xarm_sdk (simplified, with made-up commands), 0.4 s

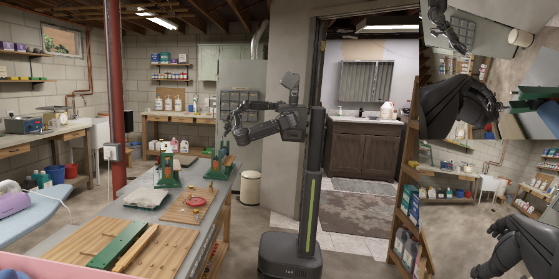R 575 -505 311, 36 30 -88, 74 -67 7, 64, tips 13 1 104, 18 77 106, 3 78 106, -10 78 102, -23 77 91. L 531 -84 261, 58 -4 -82, -4 100 -8, 10, tips 13 -28 104, 20 -52 105, 5 -49 105, -8 -35 47, -18 -35 43. Base. Camera 112 2060 667, 24 -95 -20, -97 -25 2
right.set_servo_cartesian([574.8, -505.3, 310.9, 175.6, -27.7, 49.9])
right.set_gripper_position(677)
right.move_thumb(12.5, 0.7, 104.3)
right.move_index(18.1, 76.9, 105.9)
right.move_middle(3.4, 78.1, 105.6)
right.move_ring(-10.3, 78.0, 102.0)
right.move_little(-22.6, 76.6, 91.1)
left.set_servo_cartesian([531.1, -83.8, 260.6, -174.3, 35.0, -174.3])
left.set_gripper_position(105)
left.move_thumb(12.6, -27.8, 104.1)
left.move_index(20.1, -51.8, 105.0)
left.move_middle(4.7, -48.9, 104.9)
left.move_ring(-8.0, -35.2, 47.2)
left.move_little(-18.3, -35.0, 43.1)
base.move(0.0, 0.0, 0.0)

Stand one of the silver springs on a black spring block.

right.set_servo_cartesian([574.7, -504.8, 311.1, 175.6, -27.6, 49.9])
right.set_gripper_position(673)
right.move_thumb(12.5, 0.8, 104.3)
right.move_index(18.1, 77.0, 105.9)
right.move_middle(3.3, 77.9, 105.6)
right.move_ring(-10.3, 78.0, 101.9)
right.move_little(-23.3, 79.6, 89.7)
left.set_servo_cartesian([531.2, -97.7, 255.1, -174.0, 35.6, -176.2])
left.set_gripper_position(0)
left.move_thumb(13.4, -38.4, 100.6)
left.move_index(19.0, -45.4, 103.0)
left.move_middle(4.5, -43.8, 102.4)
left.move_ring(-8.1, -34.4, 47.9)
left.move_little(-18.1, -35.1, 43.2)
